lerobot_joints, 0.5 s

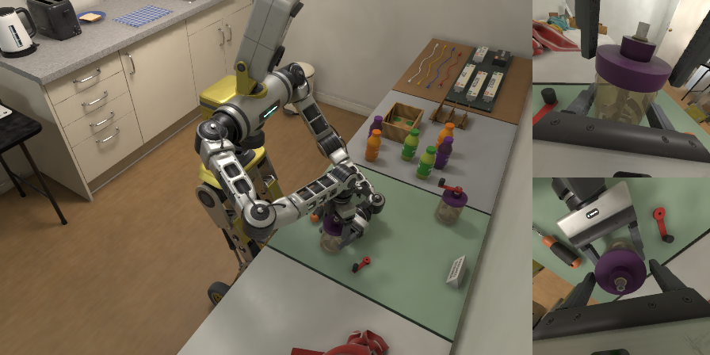R joints 74 29 -82 101 -104 93 11, 425 -87 116, 0 0 -100, 86 -51 0, 94. L joints 36 3 -40 52 -73 79 -98, 422 -93 53, -32 -93 -18, -94 33 0, 79. Torso joints 395. Base. Camera 701 -888 1079, -41 61 -68, 83 56 0
{"right_j1.pos": 73.8, "right_j2.pos": 29.3, "right_j3.pos": -82.0, "right_j4.pos": 101.0, "right_j5.pos": -104.0, "right_j6.pos": 92.8, "right_j7.pos": 10.9, "right_grip.pos": 85, "left_j1.pos": 36.2, "left_j2.pos": 3.4, "left_j3.pos": -40.4, "left_j4.pos": 51.7, "left_j5.pos": -73.4, "left_j6.pos": 79.2, "left_j7.pos": -98.3, "left_grip.pos": 71, "t1.pos": 395.5, "forward.pos": 0.0, "left.pos": 0.0, "turn_left.pos": 0.0}

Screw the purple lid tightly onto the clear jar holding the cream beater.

{"right_j1.pos": 77.2, "right_j2.pos": 29.7, "right_j3.pos": -86.1, "right_j4.pos": 100.8, "right_j5.pos": -101.7, "right_j6.pos": 89.5, "right_j7.pos": -56.0, "right_grip.pos": 85, "left_j1.pos": 36.2, "left_j2.pos": 3.5, "left_j3.pos": -40.4, "left_j4.pos": 51.7, "left_j5.pos": -73.3, "left_j6.pos": 79.2, "left_j7.pos": -98.3, "left_grip.pos": 62, "t1.pos": 395.6, "forward.pos": -0.3, "left.pos": 0.0, "turn_left.pos": 0.0}
